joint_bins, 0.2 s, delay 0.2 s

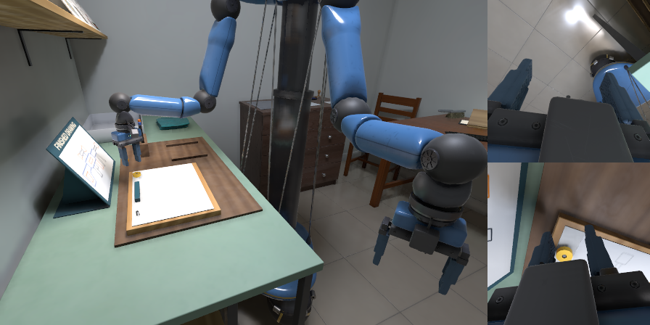R joints 23 11 89 0 -100 67, 474 -378 82, 1 0 -100, -100 -1 -1, 42. L joints 41 26 73 0 -99 -41, 467 553 115, 0 0 -100, 0 -100 0, 94. Torso joints 729. Base. Camera 922 507 481, -73 -54 -41, -60 80 1

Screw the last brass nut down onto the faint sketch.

138 128 126 127 131 89 115 128 128 128 128 128 128 255 128 128 128 128
